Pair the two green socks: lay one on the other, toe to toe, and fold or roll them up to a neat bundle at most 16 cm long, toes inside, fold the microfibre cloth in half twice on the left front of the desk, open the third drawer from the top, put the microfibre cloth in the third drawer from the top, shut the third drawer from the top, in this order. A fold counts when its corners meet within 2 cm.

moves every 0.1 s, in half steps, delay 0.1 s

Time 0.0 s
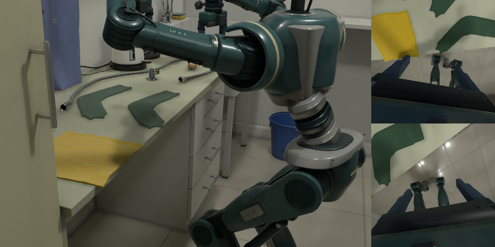C522 R525587645500600500564500577110e584557683 L462569577500600500565500576110e463548509

hold
B503502502
B510508508
B520517516
B530524523
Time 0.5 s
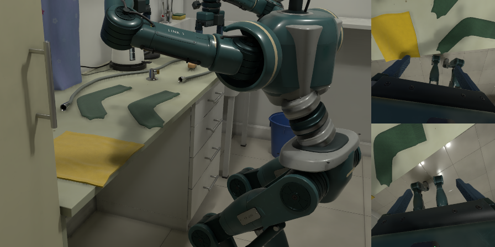C522 R520587644499600500563501578110e581557683 L459569576500600500563500577110e461547508

B536530528
B539532531
B540533531
B537530529
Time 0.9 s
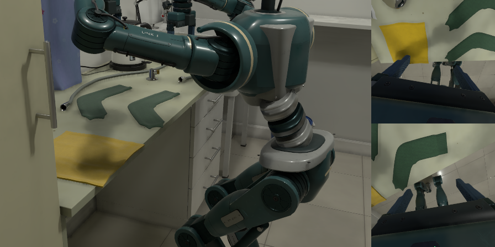C522 R493587638500600500556500583110e553557682 L437569565500600500557500582110e447548498

B531526525
B523520519
B514511511
hold
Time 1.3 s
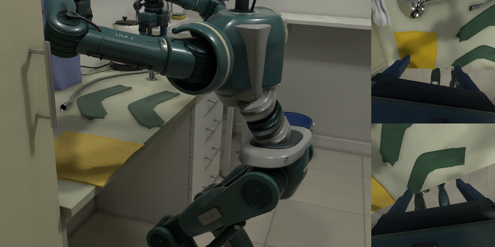C522 R471587632500600500551500586110e525557679 L421570554501600500551499586110e434548488

hold
hold
hold
hold
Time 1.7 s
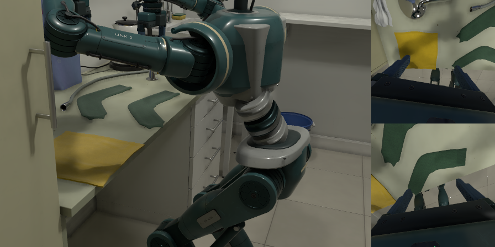C522 R471587632500600500550500586110e523557679 L421569554500600500551500586110e433548487

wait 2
R499500498
R500502493494500499500
R499504486489502498500
R501506477484504499500e504502502
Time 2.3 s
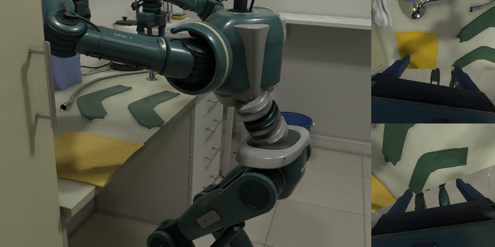C522 R471587631500600497550503586110e523557679 L421569554500600500551500586110e433548487

R502506469479504498500e504502502
R502504459472506495500e505506504
R499502451467508495500e501510502
R499498444460512492500e505510504
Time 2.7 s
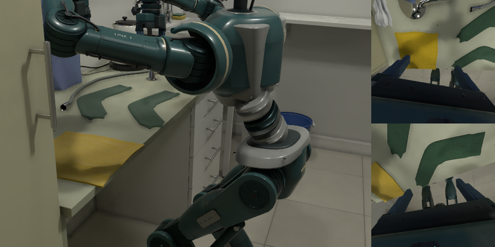C522 R471588623502598480554516583110e524559680 L421569554500600500551500586110e433547487

R499490437454514491500e505512504
R497480434449518490500e509512506
R491470433443524486500e509516506
R485458432440528482500e509518506
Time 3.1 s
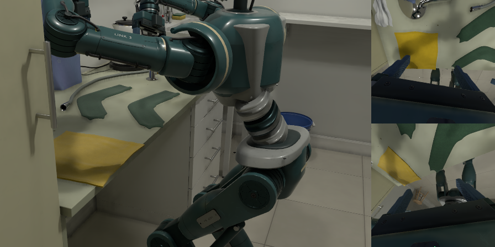C522 R470585610504585448565538566110e525561681 L421569554500600500551500586110e433547487

R479446436436532479500e509522506
R467434447431536476500e513522508 Le500496500
R455424461427542471500e514522509
R440418482426546465500e516522508
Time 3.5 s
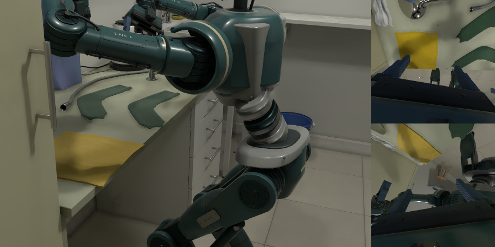C522 R465573598497551414584548526110e527565682 L421569554500600500551500586110e433547487

R425414502425550460500e515524507
R411418530423554454500e517526507
R399430558421558448500e520524508
R390450587420560444500e520522508
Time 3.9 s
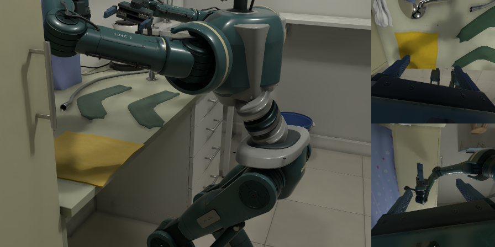C522 R448556600470503405594519471110e530569683 L421569554500600500551500586110e433547487

R386476612421562438500e519526506
R386510633422562436500e522526506
R394542650424562432500e518522504
R410578659426562428500e518520504
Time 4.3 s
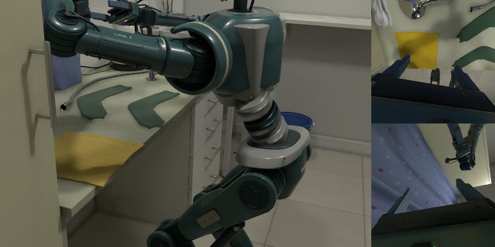C522 R425553625427478435566453441110e534574685 L421569554500600500551500586110e433547487

R430604656430562427500
R455626646436560428500e514516502
R477632632443558428500e508510501
R499628612451554429500e504496502
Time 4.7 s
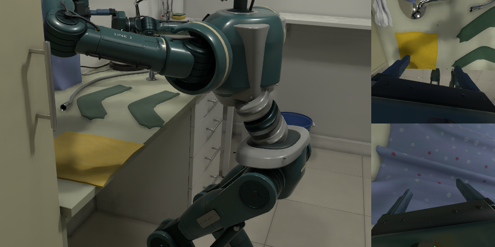C522 R412576657402504480504407463110e538577686 L421569554500600500551500586110e433547487

R518616590461550432500e498488501
R531596574472544437500
R542572558480538441500
R548550547486532443500
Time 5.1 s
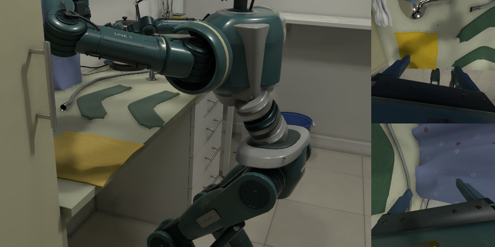C522 R416599675412548506452412496110e538575686 L421569554500600500551500586110e433547487

R552530534490526445500
R554514528494522447500e479456495
R557502521499518451500e479450491
R555494515501516453500
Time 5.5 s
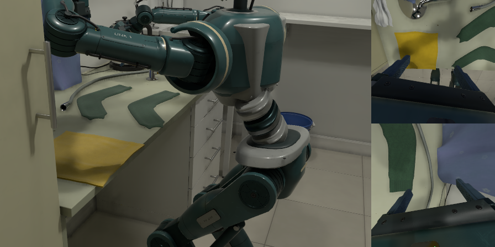C522 R427604682439578516423437513110e535568685 L421569554500600500551500586110e433547487

R550494508499512454500
R547498503497506455500
R539510496496500456500
R525524487494496460500e455506478
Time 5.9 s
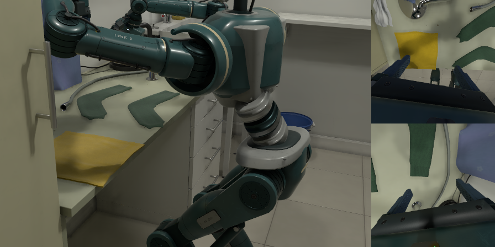C522 R438604684469593518408466520110e530560683 L421569554500600500551500586110e433548488

R512536482491494467500e458524479
R503548480489492474500e460534479
R499550481489492481500e464534481
R496548481488492484500e473534480
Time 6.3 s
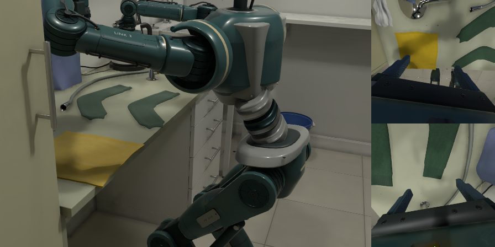C522 R440612680491599509402489517110e521564679 L421569554500600500551500586110e433547487

R497542482489494488500e478530484
R499534486491494491500e483524487
R499528488494496495500
R500520493495498496500
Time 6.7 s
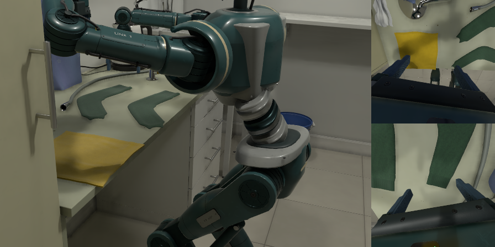C522 R440621676499600502401499512110e516570675 L421569554500600500551500586110e433547487

R499510496
hold
hold
R500500500500500500495 L503514515500484500495e502492503
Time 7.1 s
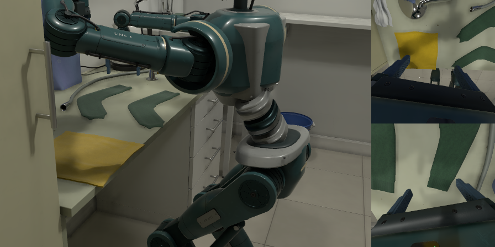C522 R440623676500600500401500512110e515572674 L421569554500600500551500586110e433547487

R500500500500500500490 L507530530500468500490e504480509
L507536537500462500500e504476512
R500498500500500500496 L507534537500462500495e500480517
L507534537500462500500e497490520
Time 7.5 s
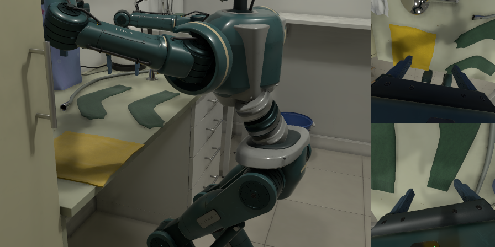C522 R440623676500600500401500512096e515572674 L422575560500600500531500595096e434544489

R500500500500500500495 L507534537501462502496
L507534537501462502500
R500500500500500500495 L507536537500462500495
L507536537502462499500
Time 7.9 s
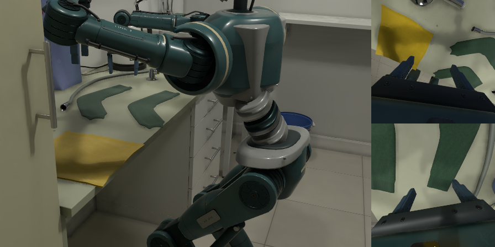C522 R440622675500600500401500512087e515572674 L424583568500600500503500600087e433543494

R500500500500500500495 L506536535502462499495
R500500500 L507534534500462500500
R500500500500500500495 L507534537501462502495
L507534537501462502500
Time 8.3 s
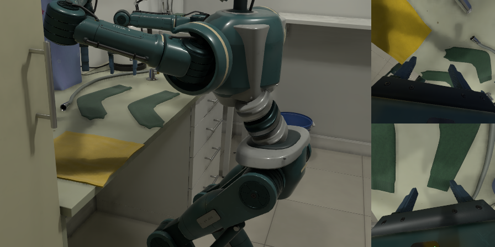C522 R440623676500600500401500512076e515572674 L426591577500600500471500596076e431544502

R500500500500500500495 L506536535500462500495
L507534537500462500500e496500532
R500500500500500500495 L508536536500462500495e496502532
L507534537501462502500e497502534
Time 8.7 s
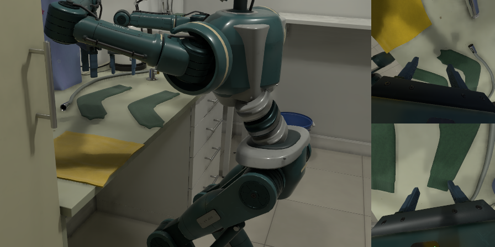C522 R440623676500600500401500512067e515572674 L427598584500600500448500586067e430545507

R500502500500500500495 L506536535501462502495
L506534535500462500500
R500500500500498500496 L508534536500462500495
L507536537500462500500
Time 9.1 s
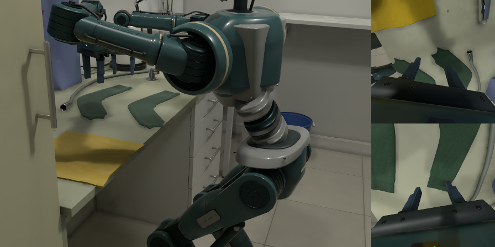C522 R440623676500600500401500512057e515572674 L429606591500600499426500568057e429546515

R500500500500500500495 L507534537501462502496
L507536537503462500500
R500500500500500500495 L506534535501462502495
L506534535500462500500
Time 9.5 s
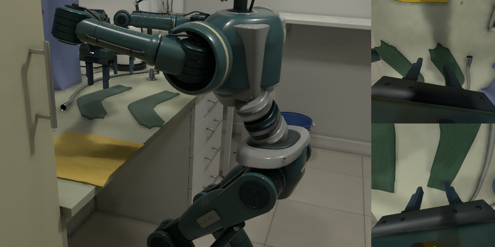C522 R440623676500600500401500511048e515572674 L430613599500600500410500544048e429549523

R500500500500500500495 L507534537500462500495
L507536537501462502500
L507534534501466502500
L505520521502478499500
